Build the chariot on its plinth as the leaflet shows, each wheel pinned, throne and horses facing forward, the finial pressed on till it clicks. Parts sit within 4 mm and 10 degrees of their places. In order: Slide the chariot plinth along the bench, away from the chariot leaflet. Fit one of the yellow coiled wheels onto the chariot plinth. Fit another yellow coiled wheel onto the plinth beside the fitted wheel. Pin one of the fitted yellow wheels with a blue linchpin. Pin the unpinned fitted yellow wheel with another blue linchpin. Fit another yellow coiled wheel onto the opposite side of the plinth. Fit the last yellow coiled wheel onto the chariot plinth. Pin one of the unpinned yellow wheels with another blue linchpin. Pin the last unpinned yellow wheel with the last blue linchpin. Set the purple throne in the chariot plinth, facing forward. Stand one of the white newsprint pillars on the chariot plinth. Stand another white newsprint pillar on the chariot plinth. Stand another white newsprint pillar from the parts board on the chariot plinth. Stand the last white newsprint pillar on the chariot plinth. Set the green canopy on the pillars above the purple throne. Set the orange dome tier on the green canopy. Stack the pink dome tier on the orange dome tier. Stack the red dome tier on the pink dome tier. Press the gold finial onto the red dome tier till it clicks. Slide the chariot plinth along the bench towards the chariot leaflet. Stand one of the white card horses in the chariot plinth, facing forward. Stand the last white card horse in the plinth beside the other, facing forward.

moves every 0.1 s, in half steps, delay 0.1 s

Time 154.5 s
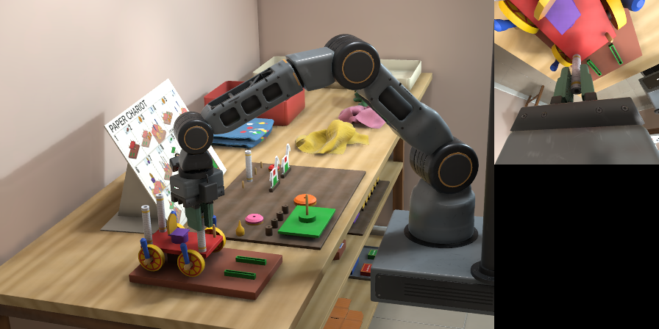C521 R467677627501600499577500563015e545600647

hold
hold
hold
hold
hold
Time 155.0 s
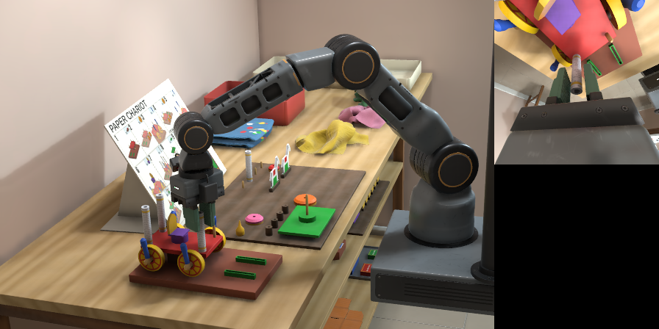C521 R467677627501600499577500563025e545600647

hold
hold
hold
hold
hold
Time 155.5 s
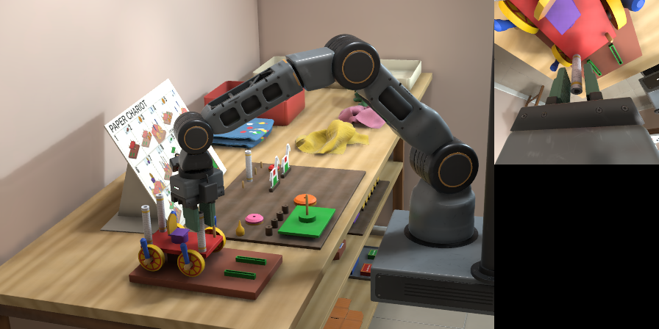C521 R467677627501600499577500563025e545600647

hold
R499484502
R500466503
R502448507
R503440515500498500508
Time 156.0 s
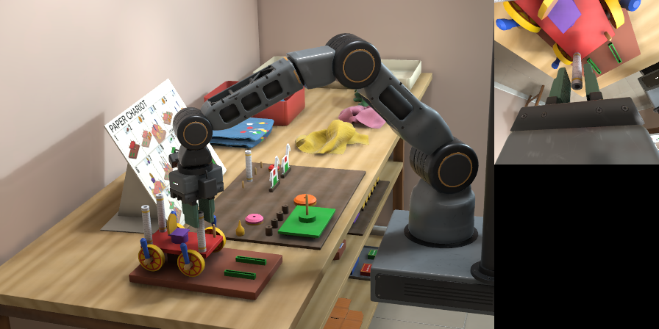C521 R467672627501600499577500563025e547598648

R503450547498498499500
R507466580
R512486603
R514498607500500497500
R514506609
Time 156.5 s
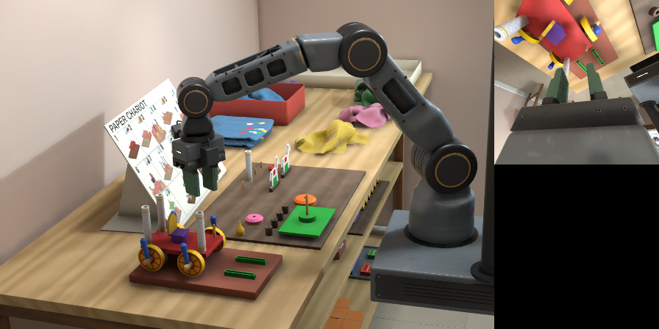C521 R469663645501600498577500564033e551594656

R512510608
R515512608501498498500
R515512608
R515512608501500498500
R516512606
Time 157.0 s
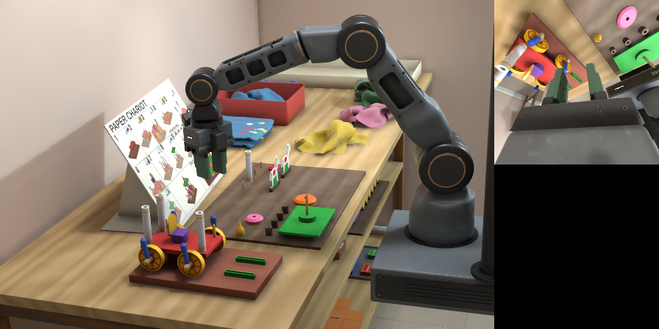C521 R472665674503600498576499565033e552593666

R518514608501500498500
R519514606
R519514606
R519514606503500500500
R522514606
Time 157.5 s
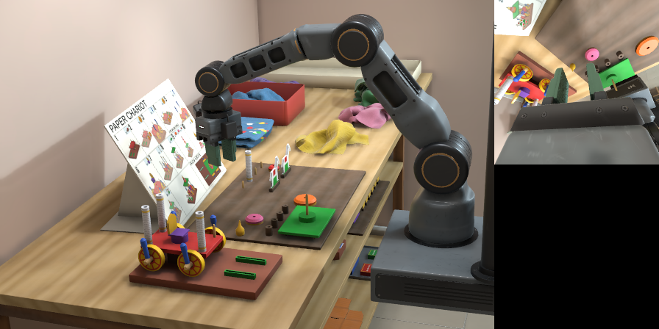C521 R477669703503600498576498565033e552596677

R522514606
R524514607502500501500
R524516607
R523516604502500501500
R523516604
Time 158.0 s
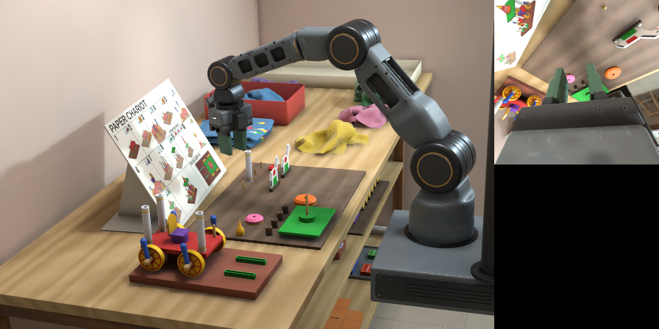C521 R483673732503600499576498565033e551602689

R523518599503498503500
R522520590
R520520573502500504500
R516520560
R510518539
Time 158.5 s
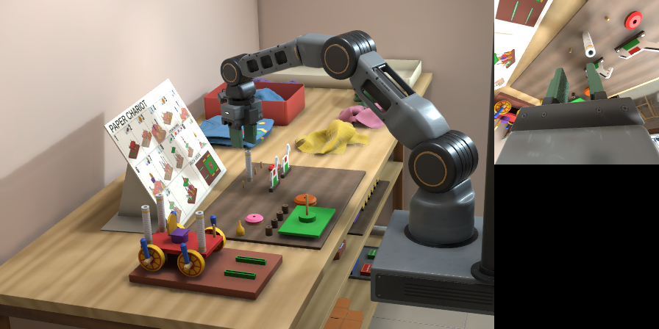C521 R488678755500600500576500565033e550610701

R504516524
R503508513
hold
hold
hold
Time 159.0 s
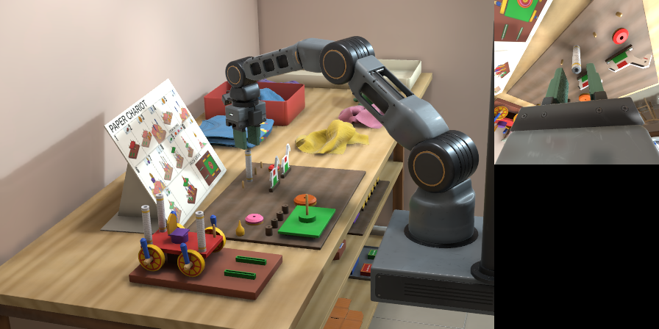C521 R489681760500600500576500565033e550612703

hold
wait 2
R498516499
R500532497497498500500
R501542498
R500544500500500500500
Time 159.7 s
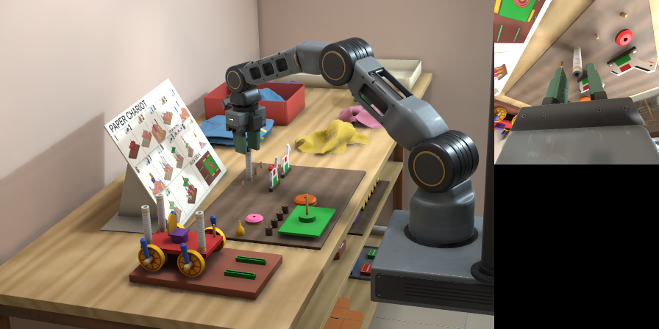C521 R489686759500600499575500566033e549614704

R500538500
R500528500
R500514500
hold
hold
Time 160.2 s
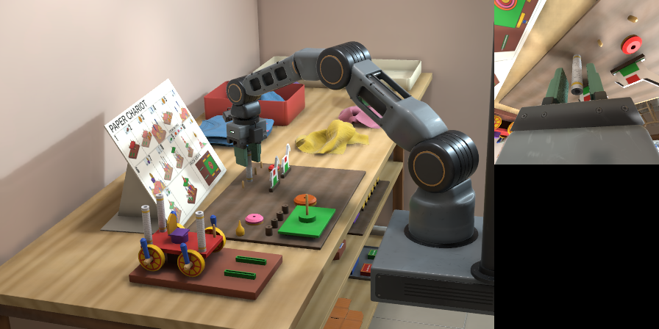C521 R489693759500600500576500566033e548616704

R500498500500500500479
hold
hold
hold
hold
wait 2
